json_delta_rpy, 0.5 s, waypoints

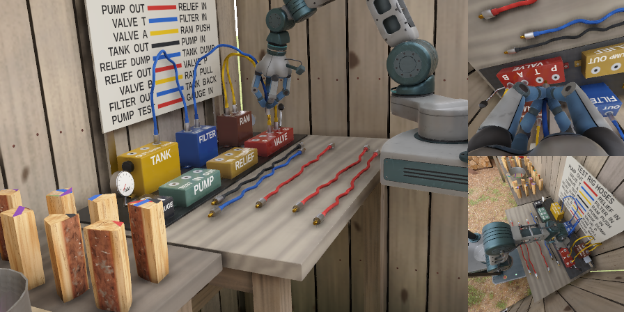R 632 -67 170, 26 -4 -97, 71 68 16, 4, tips 0 -9 155, 9 0 155, 0 15 157, -17 0 156. Base. Camera -335 1281 445, 62 -74 -26, -78 -63 -7

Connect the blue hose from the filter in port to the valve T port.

{"arm": {"position": {"x": 35.8, "y": -24.7, "z": -46.1}, "rotation": {"roll": -0.9, "pitch": -8.8, "yaw": -5.7}, "grip": 0.00, "thumb": {"thumb_x": 0.0, "thumb_y": 16.3, "thumb_z": -10.3}, "index": {"index_x": -26.8, "index_y": 0.0, "index_z": -19.9}, "middle": {"middle_x": 0.0, "middle_y": -28.3, "middle_z": -19.4}, "ring": {"ring_x": 28.3, "ring_y": 0.0, "ring_z": -18.4}}}
